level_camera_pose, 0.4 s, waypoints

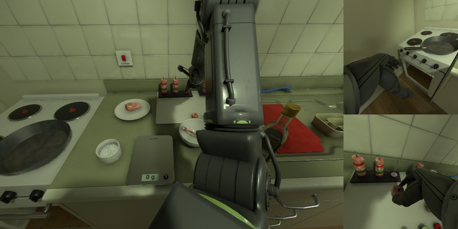R 85 371 654, -36 92 18, 48 1 88, 16, tips 13 19 104, 12 57 105, 5 37 55, -8 34 50, -18 33 45. L -501 287 -118, 17 88 44, 93 0 -37, 72, tips 13 3 104, 18 -82 105, 4 -82 105, -11 -82 102, -23 -83 89. Base. Head -58 40. Camera 498, 0 64 77, 100 0 0
R521593413464592518548501588016t500500500i500500500m500500500r500500500l500500500 L375572220517588544593500463072t500500500i500500500m500500500r500500500l500500500 B500500500 E500500

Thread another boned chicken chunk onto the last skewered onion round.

R524582437471591528570500572001t500511497i502488497m500500498r500501497l500500499 Lm500499500
